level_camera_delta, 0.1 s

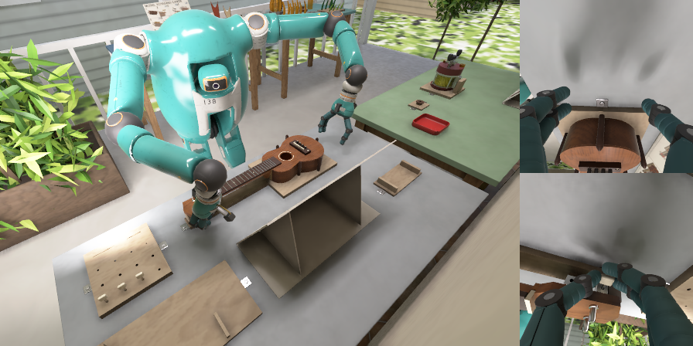R -177 597 447, -24 95 21, -50 6 -86, 6, tips 0 -15 146, 12 3 145, -12 15 147. L 276 589 851, -24 96 -16, 58 1 -81, 89, tips 0 54 145, 12 -53 147, -12 -53 147. Base. Camera 646, -2 68 73, 100 3 0

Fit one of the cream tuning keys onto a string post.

R500500500500500500503t500498500i500503500m500502500 L500500500500500500499t500500500i500500500m500500500 B500500500
